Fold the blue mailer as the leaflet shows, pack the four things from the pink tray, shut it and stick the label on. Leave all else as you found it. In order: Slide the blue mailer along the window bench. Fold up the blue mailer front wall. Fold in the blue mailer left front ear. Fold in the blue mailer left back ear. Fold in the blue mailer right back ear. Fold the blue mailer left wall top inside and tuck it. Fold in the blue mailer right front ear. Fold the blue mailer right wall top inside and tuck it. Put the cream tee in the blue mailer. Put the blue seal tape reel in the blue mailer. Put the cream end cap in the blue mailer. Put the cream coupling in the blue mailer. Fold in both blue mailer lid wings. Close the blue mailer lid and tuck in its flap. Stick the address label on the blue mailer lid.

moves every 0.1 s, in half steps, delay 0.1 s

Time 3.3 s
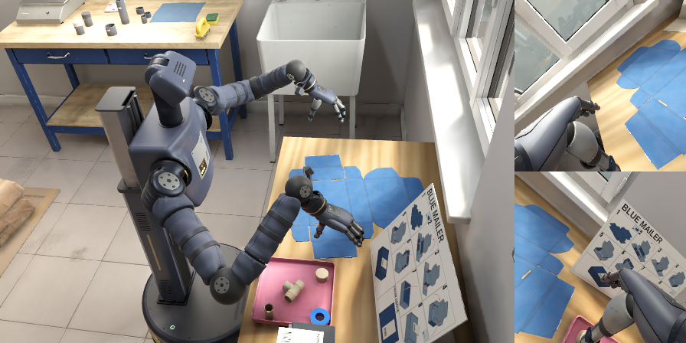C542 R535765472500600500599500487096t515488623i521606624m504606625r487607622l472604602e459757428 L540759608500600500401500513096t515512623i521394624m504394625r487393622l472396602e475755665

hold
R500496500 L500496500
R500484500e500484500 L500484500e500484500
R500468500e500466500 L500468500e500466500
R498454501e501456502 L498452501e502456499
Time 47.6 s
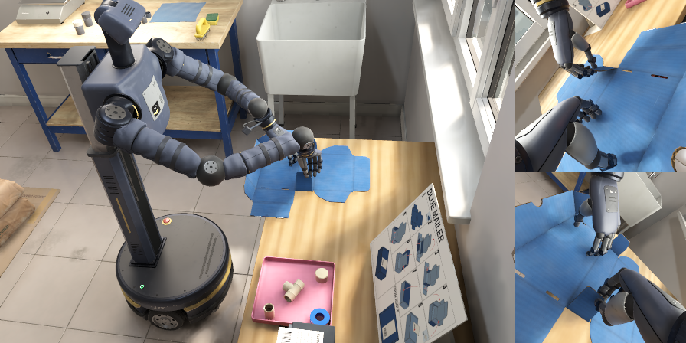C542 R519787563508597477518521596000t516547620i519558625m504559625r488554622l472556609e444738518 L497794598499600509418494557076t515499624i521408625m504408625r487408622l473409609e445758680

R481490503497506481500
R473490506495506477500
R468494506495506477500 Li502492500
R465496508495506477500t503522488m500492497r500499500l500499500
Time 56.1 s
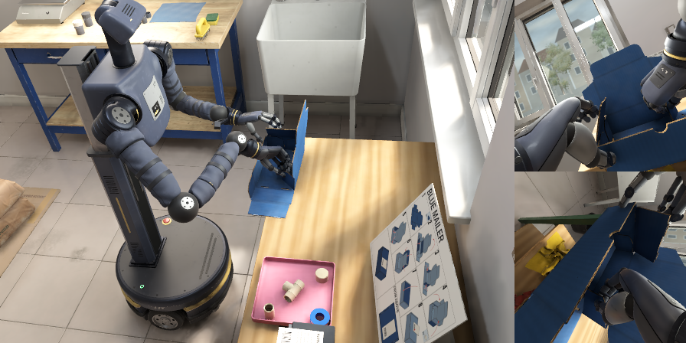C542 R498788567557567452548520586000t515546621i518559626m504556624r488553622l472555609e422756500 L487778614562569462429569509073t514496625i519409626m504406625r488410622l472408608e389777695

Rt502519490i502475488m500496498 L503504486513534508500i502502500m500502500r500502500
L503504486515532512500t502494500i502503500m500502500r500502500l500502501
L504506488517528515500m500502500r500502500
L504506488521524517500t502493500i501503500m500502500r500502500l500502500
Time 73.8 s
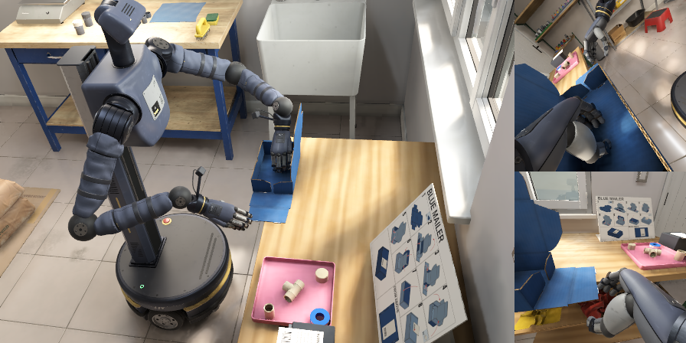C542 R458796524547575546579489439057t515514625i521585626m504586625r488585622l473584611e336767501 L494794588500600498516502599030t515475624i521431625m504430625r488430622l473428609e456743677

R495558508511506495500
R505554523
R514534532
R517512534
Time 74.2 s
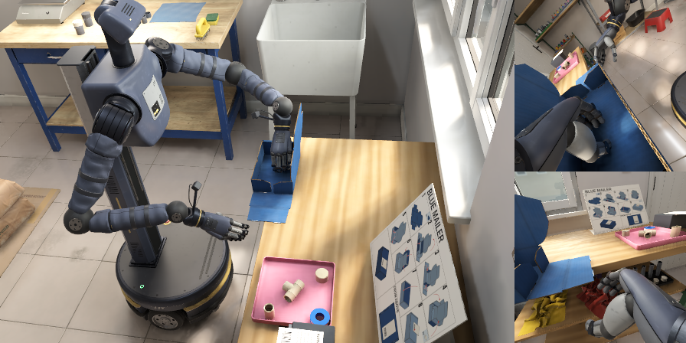C542 R457807527551570550576491436060t515509624i521584625m504585625r488585622l473584611e335771509 L494794588500600498516502599030t515476624i521431625m504430625r488430622l473428609e456743677

R515492523498498501500
R510474512497496502500 Lt496498500
R506462501494494502500
R506458498491490501500t500497500i500503500m500503500r500503500l499504499
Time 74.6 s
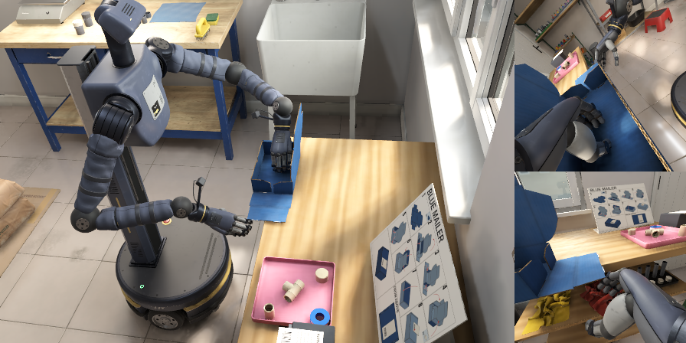C542 R459804531550571549577490437060t515509624i521584625m504585625r488585622l473584611e337772509 L494794588500600498516502599030t515476625i521431625m504430625r488430622l473428609e456743677

R507456500491488501500i500504500e517482453
R507456503491490501500r500502500l499505499e518482455
R507458507490490499500i501502500
R509458511490488499500l500503499
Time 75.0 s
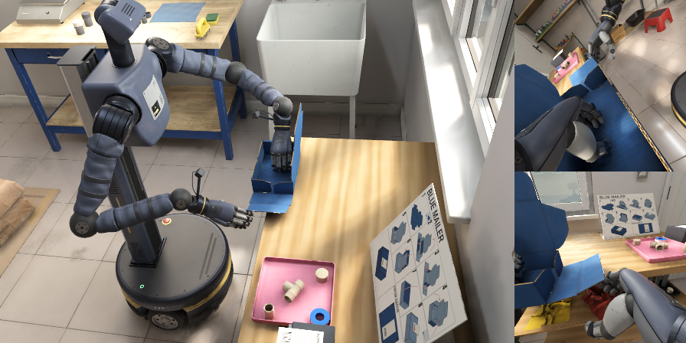C542 R460794531545575548582486444066t515507624i520588625m504587625r488588622l472588610e341769500 L494794588500600498516502599030t515476625i521431625m504430625r488430622l473428609e456743677

R510458512490488499500 Lt496498499
R510460515490488499500t500498500i501503500m500502500r500502500l500502499
R511462521490488499500
R511464524490488499500i500502500m500501500
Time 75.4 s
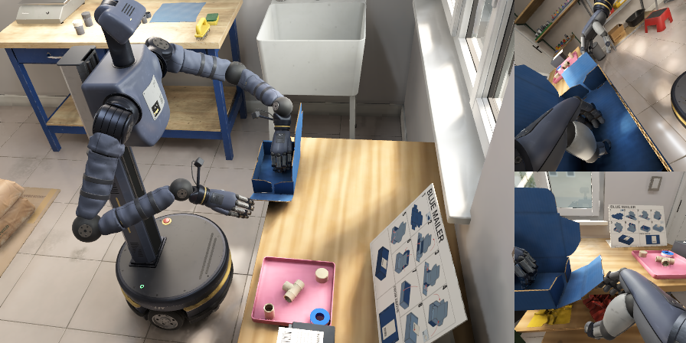C542 R461785534542578546586482453068t515506624i521589625m504588625r488589622l472590609e347767495 L494794588500600498516502599030t514475624i521431625m504430625r488430622l473428609e456743677

R513466527489486498500l500499500
R514470529486484497500
R516474532486482497500l501499501
R518476536485480495500
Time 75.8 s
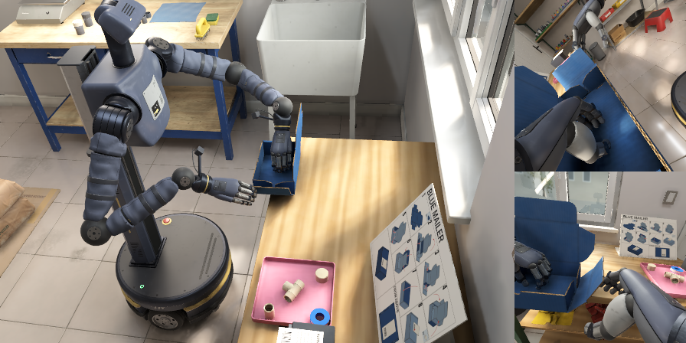C542 R464778540538582543590476464070t515505624i521590626m504589625r488590622l472590609e356768491 L494794588500600498516502599030t514475624i521431625m504430625r488430622l473428609e456743677

R520482537484478494500i501500500 Lt498499500
R522488538484476494500l500501500
R524492537484472494500i501500500
R522494534484470494500
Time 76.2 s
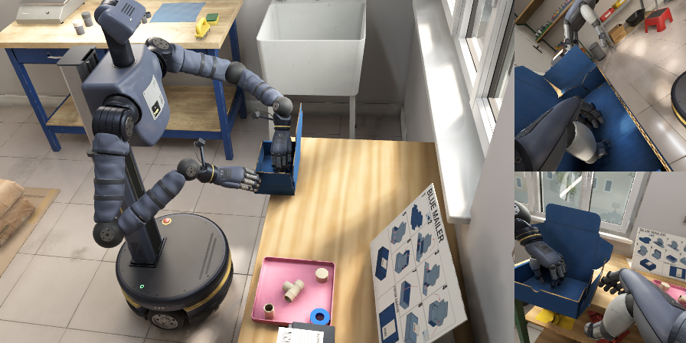C542 R468774548535585539594469483070t515505624i521590626m504589625r488590622l473590609e367767488 L494794588500600498516502599030t514475624i521431625m504430625r488430622l473428609e456743677

R520496523485470495500 Lt499499501
R518496512486468497500r500498500l500499500
R517496508486466497500t500505500i500498500m500499500
R518498510487466499500t500510500i500495500m500497500
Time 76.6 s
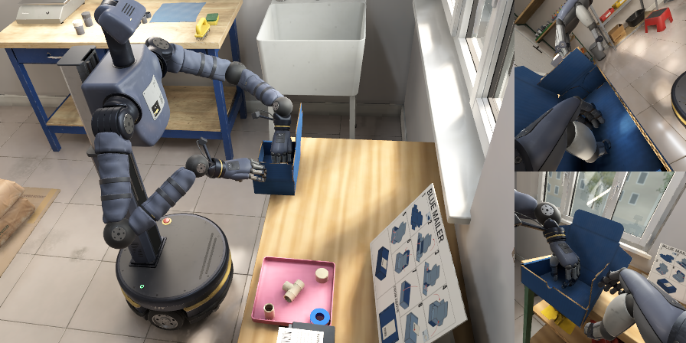C542 R471773552529589536593465510069t515505624i521589626m504589625r488589622l473588609e377760481 L494794588501600498516502599030t514475625i521431625m504430625r488430622l473428609e456743677

R519500511487468499500t501514500i500493500m500495500 Lt499499500
R518504512486468497500t500497500i501501500m500499500
R517506515486466500500i501504500m500501500l499504499
R517508515485468503500i501506500
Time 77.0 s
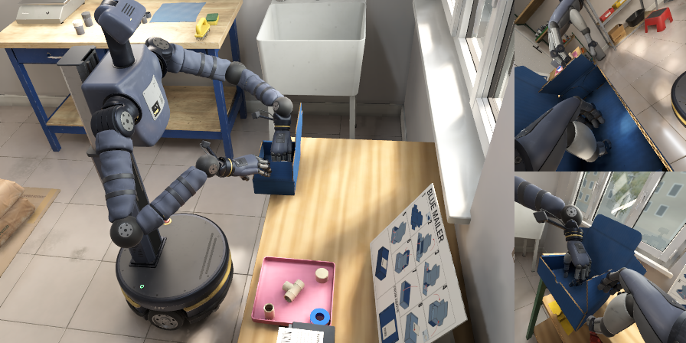C542 R475773555522592533587467536058t515512625i520583625m504586625r488588622l474586610e386753477 L494794588501600498516502599030t514475625i521431625m504430625r488430622l473428609e456743677

R517510515483468504500
R518512517483468504500i501505500 Lt500499500
R517514515483470504500
R516516513483470504500 Lt500499499
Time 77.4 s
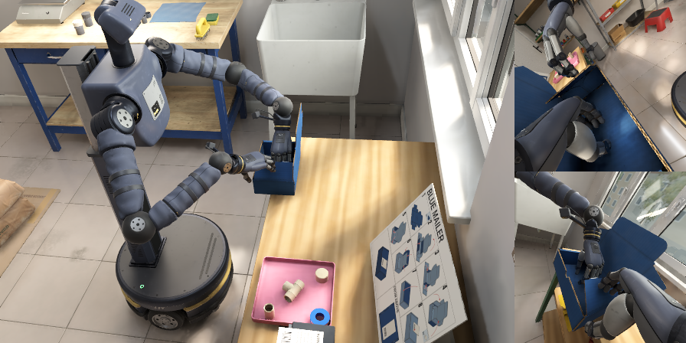C542 R478775558513596525576474559066t515507625i521588625m504587625r488588622l473590609e397750478 L494794588501600498516502599030t515475625i521431625m504430625r488430622l473428609e456743677

R517518511481468503500
R517520511481468503500
R516520506481470503500
R514522503482470505500t500502500i500497500m500499501r500498500l500498500 Lt500500501
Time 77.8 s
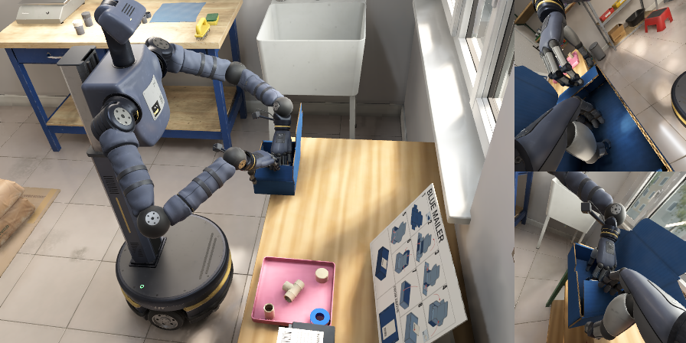C542 R480779560506599514560485578067t515506625i521590625m504586625r488588622l473590609e407749482 L494794588501600498516502599030t515475624i521431625m504430625r488430622l473428609e456743677

R513524498483470504500t500503500i500498500m500499500 L498514501
R514526496483470504500t500511500i499495500m500497500r500495500l500496500
R515526493484470505500t501522498i499489500m500494500
R515526490485468507500t501523496i499487499m500493499r500495500l500495500
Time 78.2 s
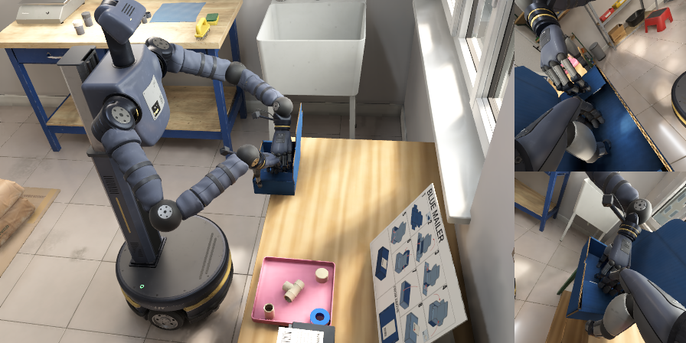C542 R483784559501600502541498591056t515514625i521585625m504583625r488584622l473586609e415747486 L494794588501600498516502599030t515476624i521431625m504430625r488430622l473428609e456743677

R515526486484468505500t502524494i500485498m500490499
R513522484486470504500t499488501i501502500m500499501
R510514489492482503500t498481502
Rt498480502i500506501m500503501
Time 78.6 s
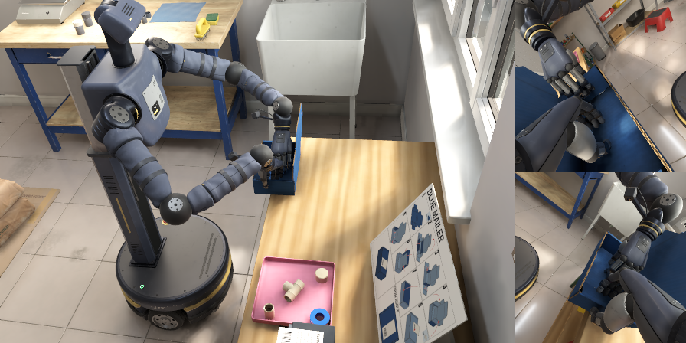C542 R485788556498600492519508598039t516524623i521577625m504578625r488580622l473582609e421746490 L494794588501600498516502599030t515476624i521431625m504430625r488430622l473428609e456743677

Rt500494501i500504501
R502502496499500498500t500501500i500502500
Rt500503500i500499500
Lt501500500
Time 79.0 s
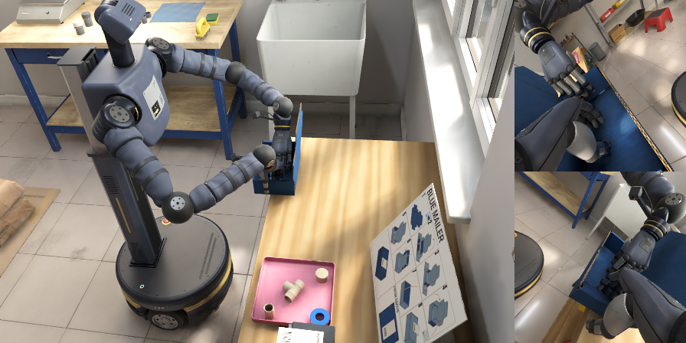C542 R485788555499600491518509598054t515512624i521582626m504581625r488580622l473582609e421746490 L494794588501600498516502599030t515475624i521431625m504430625r488430622l473428609e456743677

R502504499t500504500i500496500m499500500r500496500l500496500
R504508499501500502500t500505500i500500499r500495500l500495500
R507512500t500509500r500492500l500492500 L498514501
R510514501503500501500t500503500i500498500m500499500r500499500l500499500 Lt501501501
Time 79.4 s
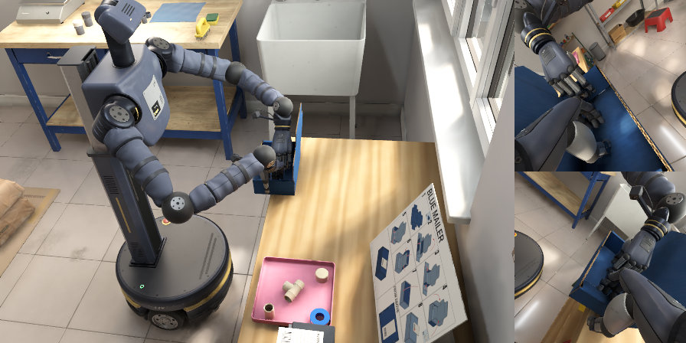C542 R485789556498600492517508598048t515518624i521581625m503581625r488576622l473576609e421746490 L494794588501600498516502599030t515475624i521431625m504430625r488430622l473428609e456743677

R510516501t500505499i500495500m501496499r500499500l499500500
R508516502503498501500t500504499i500494500r500499500l499500500
R508514502503498501500t500504499i500495500m500496500r500499500l500498500
R508514502503498501500t500503500i500496500
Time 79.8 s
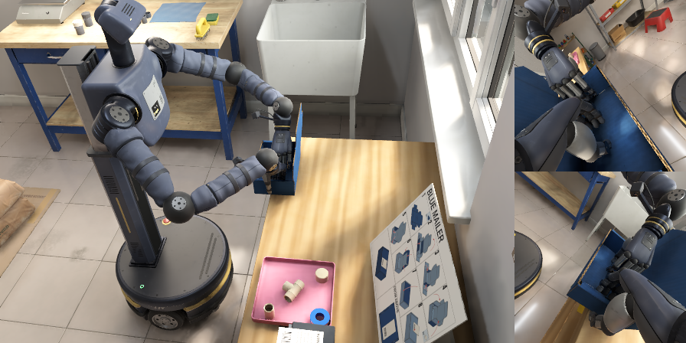C542 R487792556499600494516506598038t515524624i521576625m504577625r488575622l472575609e422747492 L494794588501600498516502599030t515476625i521431625m504430625r488430622l473428609e456743677

R508514502t500503500i500496500m500497500r500499500l501498500
R507512500502500499500t500503500m500497500l500498500 Lt501500500
R506508498504500499500t500503500i499496500m500497500l500497500
R504504499504500499500i499496500l500497500
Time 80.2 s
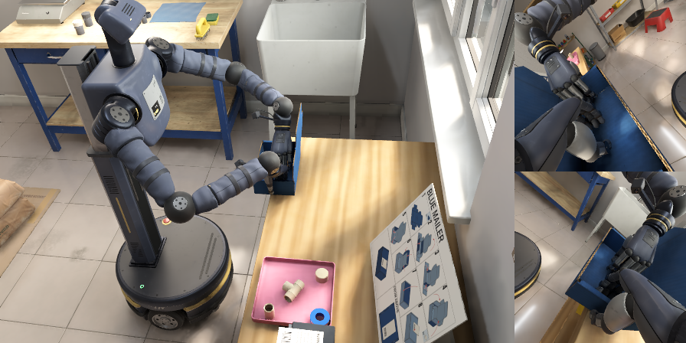C542 R488794557499600497516503599032t515526624i521573625m504574625r488574622l472572609e421748493 L494794588501600498516502599030t515476624i521431625m504430625r488430622l473428609e456743677

R502504499504500499500t500504499i500495499m500497500r500499500
Rt500506499m500497500l500498500
R502502499503500501500t500508498i500495499m500497499l500498500
R503502501504500499500t500508498i500495499m500497499r500499500
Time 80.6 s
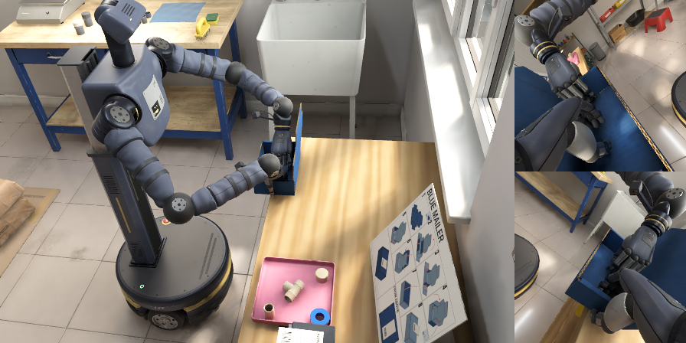C542 R488794556499600499516501599028t515528623i521571625m504572625r488573622l472570609e421749492 L494794588501600498516502599030t515476624i521431625m504430625r488430622l473428609e456743677

R503502501t501509498i499494499r500498500
R503502501504500499500t501510498m500497500
R503502501504500499500t501511497i500494499r500498500l500499500
R503502501504500499500t501513497i500493499m500497500r500498500
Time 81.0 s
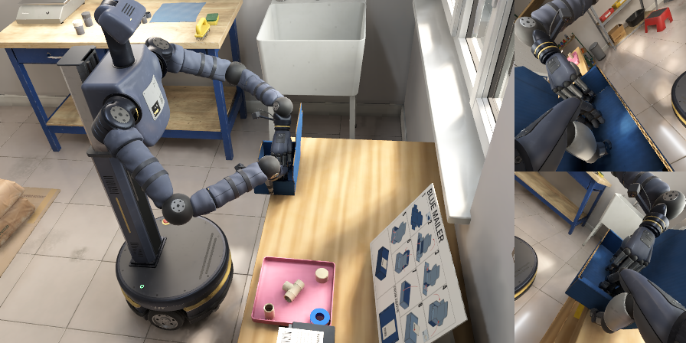C542 R488794556500600502516498599026t516529623i521569625m504570625r488571622l472569609e420749492 L494794588501600498516502599031t515476624i521431625m504430625r488430622l473428609e456743677

R503502501504500499500t501514496i500492499m500496499l500498500
R501502502504500499500t501515496r500498499
R501502502506500498500t501516495i499491498m500495499r500498499 Lt501499500
R503500501509500499500t501518495i499490498l500499500
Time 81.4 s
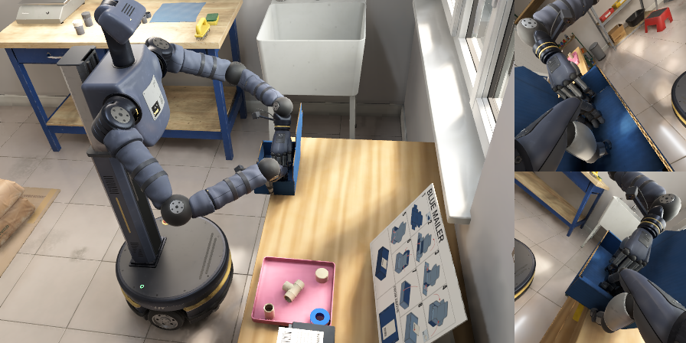C542 R488794556501600506516494599024t516530623i521568625m504569625r488569621l472567609e419750491 L494794588501600498516502599031t515476624i521431625m504430625r488430622l473428609e456743677

R502500499511500498500t501519494i500490497m500495498
R502500499511500498500t501520493i500490497m500495498l500499500
R503500501512500500500t501520493i500489497m500494498r500499500
R503498501513500498500t501521493i499487497l500499500 Lt501498500
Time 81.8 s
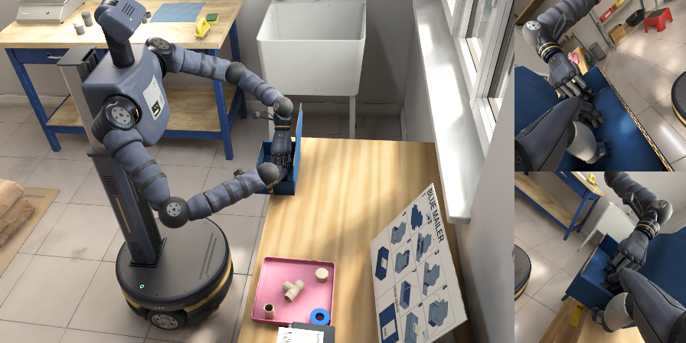C542 R488794556502599513516487598022t515532623i521568625m504568625r488568621l472566609e417751491 L494794588501600498516502599031t515476624i521431625m504430625r488430622l473428609e456743677

R503498501512500497500t501522492i499487496m500493498
R503498501511500498500t502523492i499486496r500498500
R502498499512500500500t502523491
R502496499513500498500t502524491i500486496m501493498l501498500
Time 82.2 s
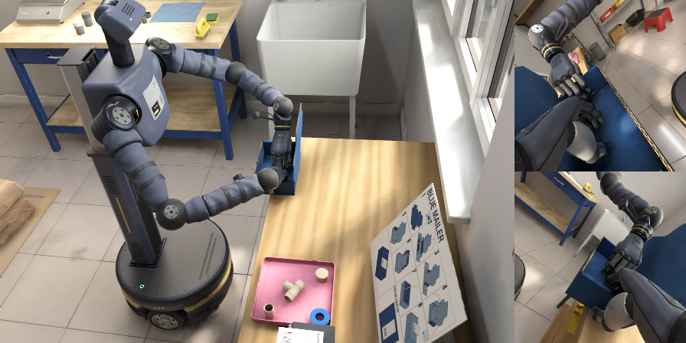C542 R488794555503598521515479597020t515533623i521567625m504567625r488568621l472566609e414753490 L494794588501600498516502599030t515476624i521431625m504430625r488430622l473428609e456743677

R502496499511500498500t502525490i500485495m501493497r500497500e494500494
R502494499511500498500t502526490i500484495m501492497l500497499
R503494501511500498500t502526489i499484495m500492497r500497500l500497499
R503494501509500499500t502526489i499485495r500497499l500497499
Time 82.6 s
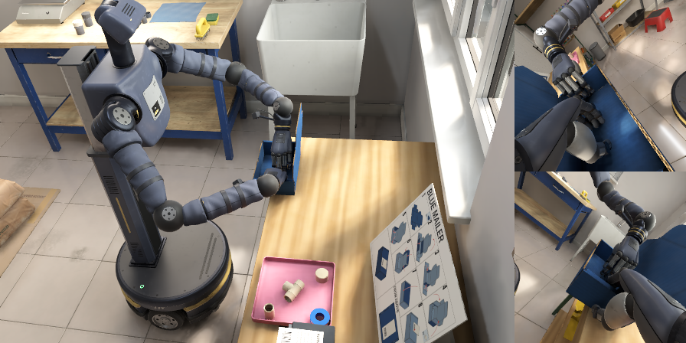C542 R488794554504596527515472595011t516536622i521562624m504563624r488565621l472564609e413754490 L494794588501600498516502599031t515476624i521431625m504430625r488430622l473428609e456743677

R502496503t502527488i499486495m500494498r500497499
R503502505496500501500m500495499l500497500 Lt501497501
R503510508487500502500t503526488i499488495m500495499
R503512508482500502500i499488495r500499500l501497500
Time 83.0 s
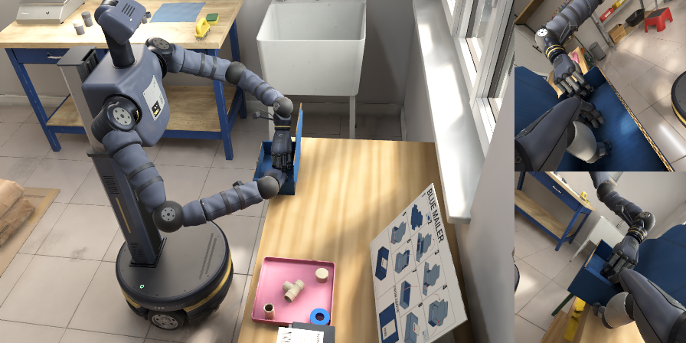C542 R488795554504597524515476596004t515540622i521559624m504560623r488562620l472563609e413753490 L494794588501600498516502599031t515477625i521431625m504430625r488430622l473428609e456743677

R503518508479500504500l501496499
R504524509477500505500i500487495 L499516503t502497499
R504528509479500504500r500499500
R503528508486500504500t504525487i500487495m500495498l500499500
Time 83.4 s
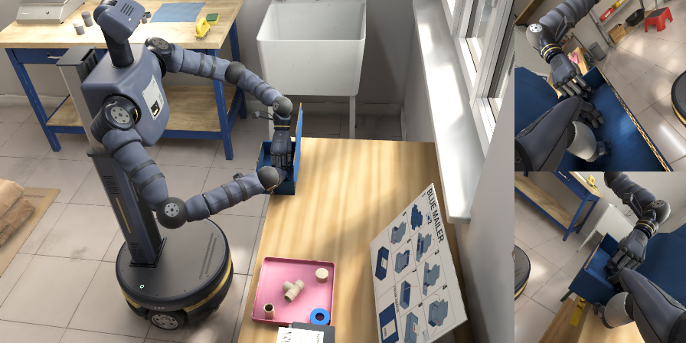C542 R488795554502600509516490598004t516540622i521558624m504559623r488561620l473561608e417750490 L494794588501600498516502599031t514476625i521431625m504430625r488430622l473428609e456743677

R502528506 Lt503496499
hold
Lt504496500
L501512502
R501522504 L501500502
R501518502 L501484502t504498500i500499500m500499500r500499500l500499500
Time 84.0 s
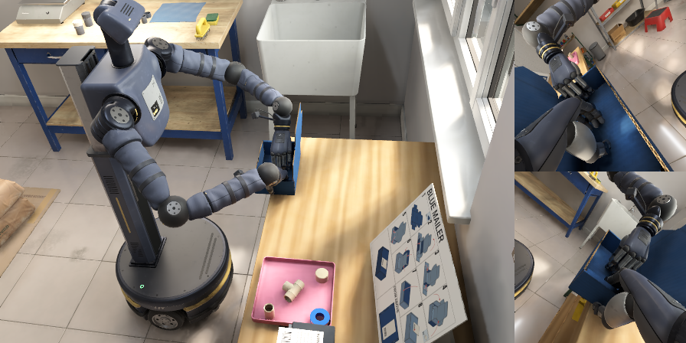C542 R488795554502600507516493598004t516541621i522558624m504559623r488561620l473561609e418750490 L494794588501600498516502599029t515475624i521431625m504430625r488430622l473428609e456743677

R501514502498500501500 L504454502t501501500
R502510499 L503430505t498503500
R502510499 L500422512498496501500
R502510496 L497428525496490505500t498502500
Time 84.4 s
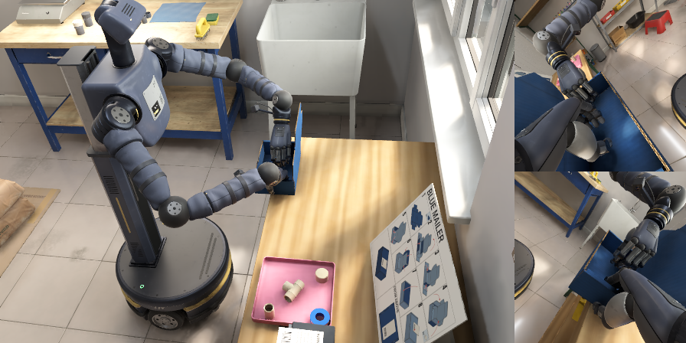C542 R488795554501600507515493599004t516541621i522559624m504560623r488561620l473561609e418750490 L494783589500600498516502599030t516475624i521430625m504430625r488429622l473427609e458739680

R509510480500502500500 L494434549492480510500
R517510460 L490440573490472514500e470476582
R523510444t502523489i498484494m501493498r500498500 L485448591488464518500
R528510434 L482458600486458519500
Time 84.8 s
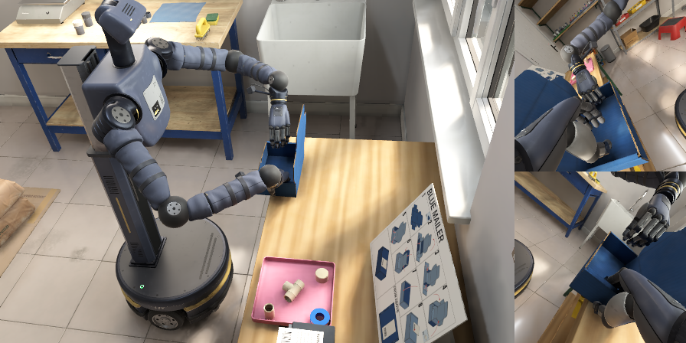C542 R491795549502600508516492598004t517542621i522560624m504560624r488561620l473561609e418749489 L492769601494599491498509600032t515476624i521430625m504429626r488429622l473427609e451734697

R530510428498502501500 L473480598487456520500
R529510427 L466500591487458520500
R528510429 L460526581485458521500
R530510428 L453546574484456520500
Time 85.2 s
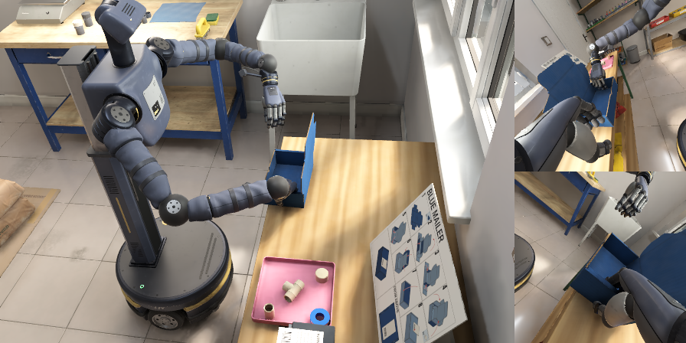C542 R497795535502600508517492598003t516542621i520561624m504560624r488561621l472561609e420746489 L485765622485596477465517592032t515477624i521430625m504429626r488429622l473427609e432731718

R530510428497502499500 L445566567486456519500
R530510428m500492497r500497499 L439580561487458520500
R529510431t502523488i500481493m500491496 L436588559487458520500
R528510434 L437586558486458519500
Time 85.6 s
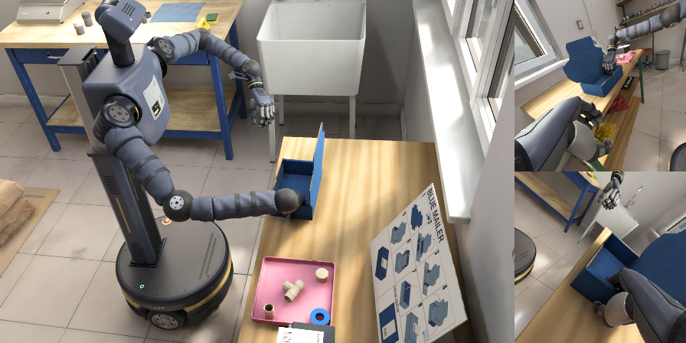C542 R503795520502600508517492598003t516542621i520561624m504560624r488560621l472560609e425742491 L472780636481590461434518573032t515477624i521430625m504429626r488429622l473427609e412723730

R521510451 L448572548488464515500
R512510471 L459556536492472513500
R507510481497502502500 L465550530493476512500
R505510485t502522490i500483494m500493497r500498500 L469544530492478510500
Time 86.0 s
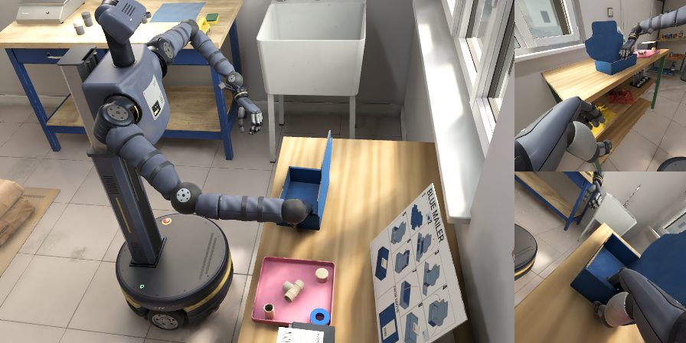C542 R507795511502600508518492598003t516542621i520560625m504560624r488560621l473560609e429739494 L461794645483584449416515553032t515477624i521430625m504429626r488429622l473427609e404718734

R502510492498500501500t502520491i500484494r500499500 L473538525494482509500
Rt501518492i500485495 L478532521497486507500
R499510496t501517493i500486495m501494498r500498500 L479530516497488507500
Rt501516493i499487495 L478530517495486508500
